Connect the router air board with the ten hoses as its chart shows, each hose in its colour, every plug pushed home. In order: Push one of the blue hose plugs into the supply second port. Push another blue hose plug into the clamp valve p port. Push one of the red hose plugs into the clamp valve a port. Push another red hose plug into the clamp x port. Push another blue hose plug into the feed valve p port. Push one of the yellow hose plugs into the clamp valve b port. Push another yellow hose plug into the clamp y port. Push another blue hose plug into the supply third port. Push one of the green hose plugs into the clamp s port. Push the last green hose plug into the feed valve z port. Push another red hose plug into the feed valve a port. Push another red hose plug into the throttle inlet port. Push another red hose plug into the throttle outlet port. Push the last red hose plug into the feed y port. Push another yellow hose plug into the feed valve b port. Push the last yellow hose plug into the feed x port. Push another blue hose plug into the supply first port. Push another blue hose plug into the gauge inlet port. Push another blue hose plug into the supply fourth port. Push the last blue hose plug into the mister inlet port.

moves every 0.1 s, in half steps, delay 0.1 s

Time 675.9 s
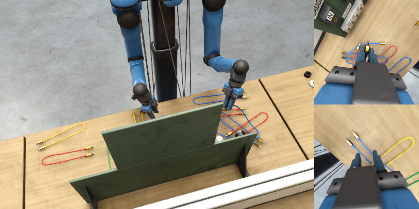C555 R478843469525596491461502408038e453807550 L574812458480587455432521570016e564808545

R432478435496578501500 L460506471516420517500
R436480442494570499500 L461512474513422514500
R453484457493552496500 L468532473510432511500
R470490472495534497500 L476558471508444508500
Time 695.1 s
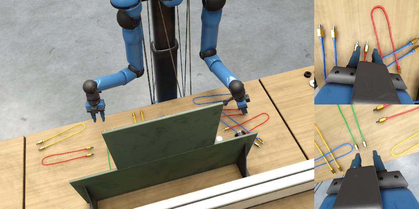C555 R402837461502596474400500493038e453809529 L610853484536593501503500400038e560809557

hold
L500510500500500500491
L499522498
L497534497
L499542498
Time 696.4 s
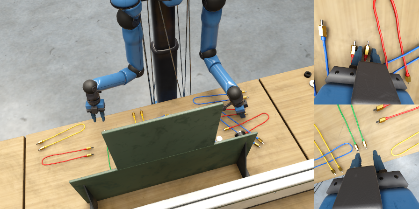C555 R402837461502596474400500493038e453809529 L609866483536593501503500400029e560809557

hold
hold
hold
hold
hold
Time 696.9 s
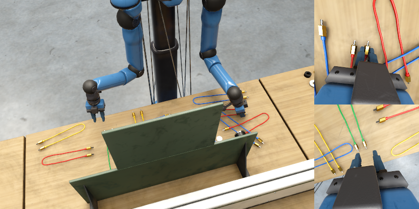C555 R402837461502596474400500493038e453809529 L609866483536593501503500400016e560809557

L500492500
L502478500
L514458502
L530444506500498498500
L554440508
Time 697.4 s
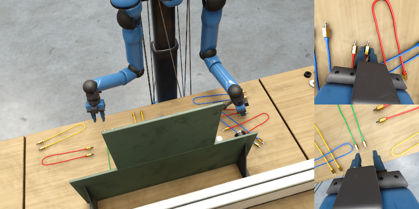C555 R402837461502596474400500493038e453809529 L611861483536593501503500400016e560809557

L576442511501500496500
L586440512500502494500
L581434513500504494500
L566422509498508493500
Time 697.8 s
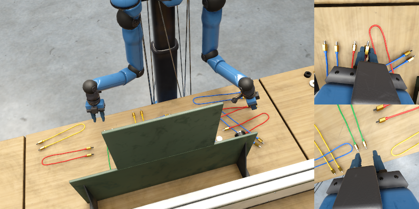C555 R402837461502596474400500493038e453809529 L625848486538592501503500400016e563809553

L550408507496512493500
L536400503496516491500
L531396502496518491500
L528398503496518491500
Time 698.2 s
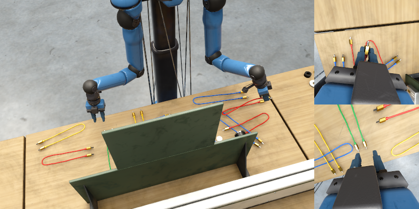C555 R402837461502596474400500493038e453809529 L637828487543590494493497400016e567808548

L527406501496516491500
L520430501498512493500
L512456501
L506480500500502498500
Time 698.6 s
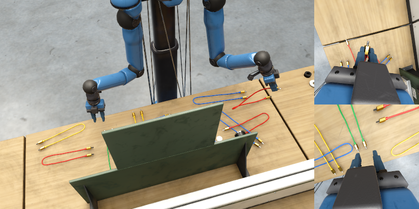C555 R402837461502596474400500493038e453809529 L643809487547587486481495402016e573806543

L502494500
hold
hold
hold
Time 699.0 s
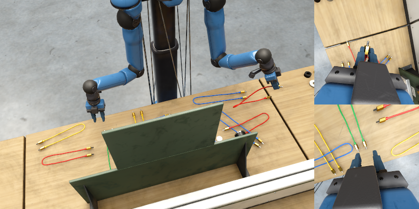C555 R402837461502596474400500493038e453809529 L644806488548587486480495402016e574806542

hold
hold
L485494496498506500500
L464486487494512499500
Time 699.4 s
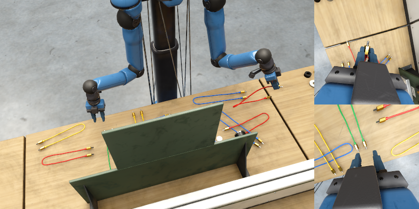C555 R402837461502596474400500493038e453809529 L643806487548587486480495402016e574806542

L440474462491520496500
L421466438487528493500
L405460426486532490500
L394458423484532490500
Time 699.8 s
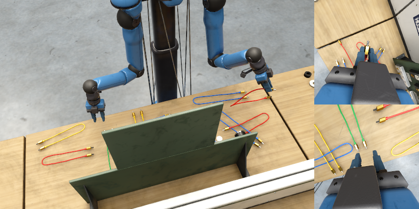C555 R402837461502596474400500493038e453809529 L629800478548583471463489408016e570807543

L391458425483532487500
L394458430483532485500
L396458440484532483500
L391460451486530482500
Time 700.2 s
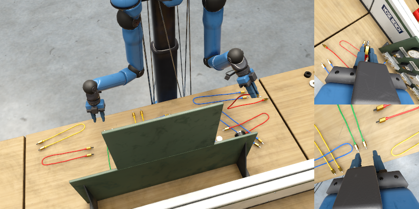C555 R402837461502596474400500493038e453809529 L605791462547573450441484421016e565807542

L378468460491528487500
L370480467498528493500
L371496471504526499500
L377506479512526503500
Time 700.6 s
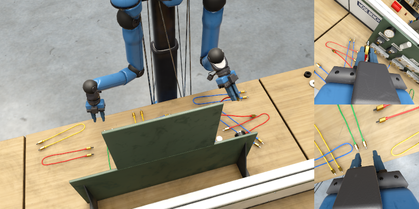C555 R402837461502596474400500493038e453809529 L579785453541566437424487436016e559807542

L383510491513526505500
L384510503513526505500
L380510510511528505500
L377510512511528505500
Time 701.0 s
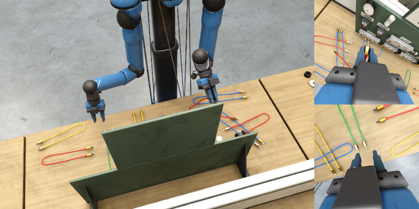C555 R402837461502597474400500493038e453809529 L552787452527573437414490451016e553806537

L381510513511528507500
L384510509509528506500
L386510493507528506500
L391518476507526506500
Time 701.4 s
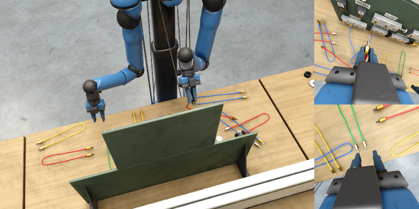C555 R402837461502596474400500493038e453809529 L526789454511577438406489469016e547805535

L410538465509520504500
L436560461512512501500
L461584459515504500500
L480602458517500498500
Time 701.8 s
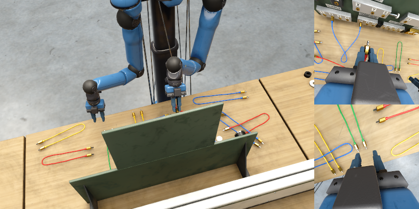C555 R402837461502596474400500493038e453809529 L509799446503582443403490480016e541803531

L490610458517498496500
L492610459517496496500
L493608455516496496500
L496604451516496496500
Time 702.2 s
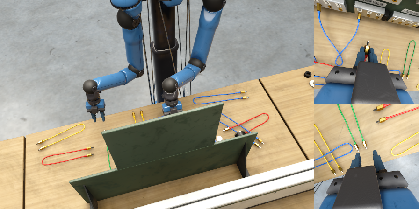C555 R402836461502596474400500493038e453809529 L506823437507589455403496477016e541801528

L504596443511496497500
L511582433506498500500
L517568426
L523556425
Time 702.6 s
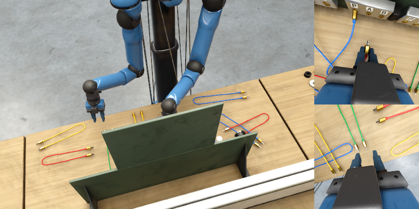C555 R402837461502596474400500493038e453809529 L506843424510592462403500475016e538797519

L523544436
L517530449
L511518466
L507508481
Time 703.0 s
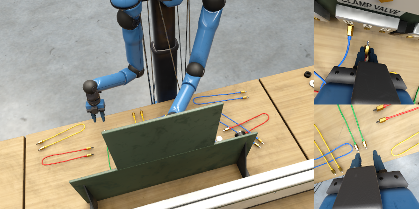C555 R402837461502596474400500493038e453809529 L510852411509592461403499475016e537790507

L504504493
L503500497
hold
hold
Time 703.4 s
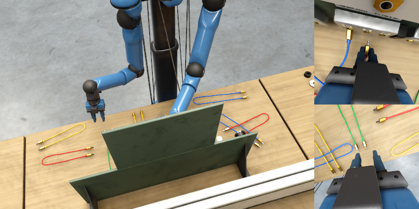C555 R402837461502596474400500493038e453809529 L511853409509592461403499475016e537788505

hold
L508500494
L516500487
L516498486
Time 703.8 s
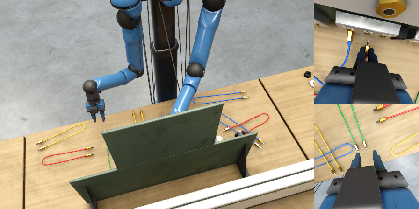C555 R402837461502596474400500493038e453809529 L512853408509592461403499475016e537788504

L512498486
L510500486
L506500483
L504498483
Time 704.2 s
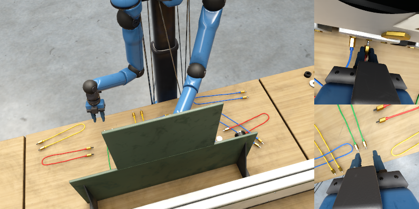C555 R402837461502596474400500493038e453809529 L514853405509592461403499475016e538786502

L507498481499498498500
L506498483
hold
hold
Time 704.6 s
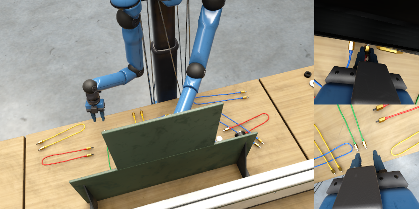C555 R402837462502596474400500493038e453809530 L514853403510592462403500475016e537782498

L506496485496500499500
L505496479
L506496475494500499500
L507496471
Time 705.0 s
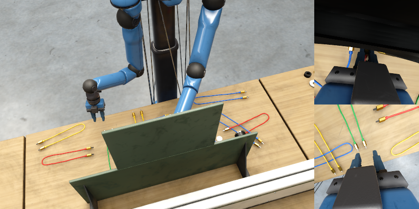C555 R402836462502596474400500493038e453809530 L515853403510592462403500475016e537782497

L507494471
L509494473
hold
L506496475
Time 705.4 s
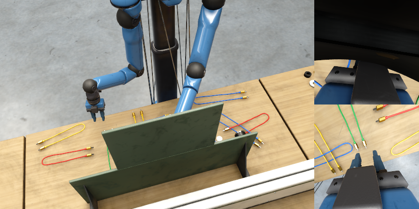C555 R402836462502596473400500493038e453809530 L515853402510592462403500475016e536780496

L504496483494498500500
L502498490496500501500
L502498492
L504500493498500500500
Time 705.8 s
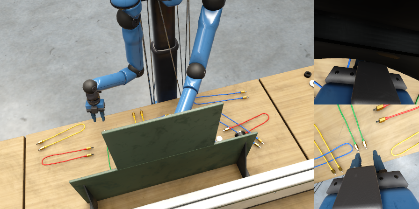C555 R402837461502596474400500493038e453809529 L515853402509592462403500475016e537781497

hold
hold
hold
L500500498
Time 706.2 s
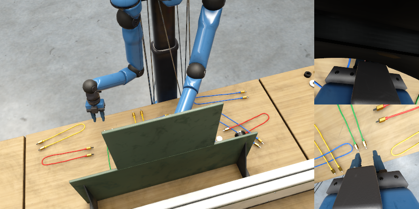C555 R402836462502596474400500493038e453809529 L515853402509592462403500475016e537781497

L499500504500500500500
L499500506
hold
hold
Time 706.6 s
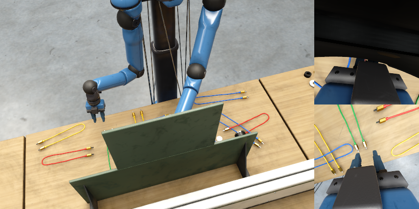C555 R402837461502597474400500493038e454809529 L515853402509592462403500475016e537782498

L502500500
L503500497500500500511
hold
L501500496
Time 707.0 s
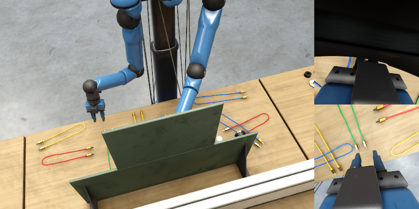C555 R402837461502596474400500493038e453809529 L515853402509592461403500475016e537782497

hold
hold
hold
hold
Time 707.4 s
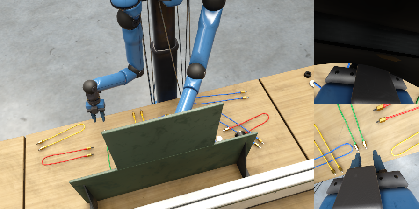C555 R402837461502596474400500493038e453809529 L515853401509592462403500475027e537781497

L499490506
L497482514
L494468525
L491454537
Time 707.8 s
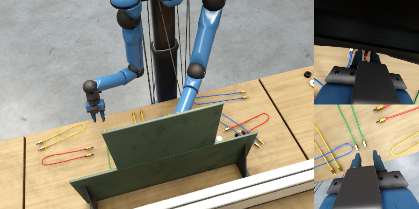C555 R402837461502596474400500493038e453809529 L515850403509592461403500475027e537783499

L490446555500498500500
L492446572501492502511
L508456583503480505500
L530472586504466507500
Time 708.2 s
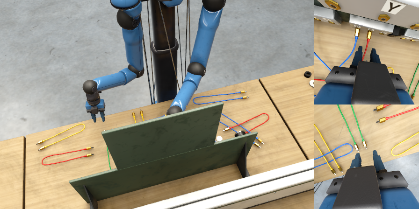C555 R402837461502596474400500493038e453809529 L513839416510592462404498471027e539792510

L554488588504450509500
L570498590503440511500
L576502590503436511500
L576504590502434509500
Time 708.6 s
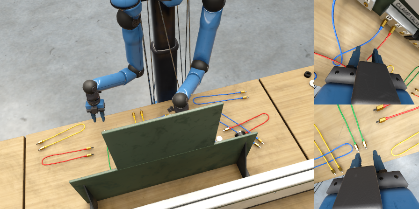C555 R402837461502596474400500493038e453809529 L525836436515594469422492437038e545801524

L574502591500434506500
L574502591499434506500
L576502592499434506500
L574504589497434503500
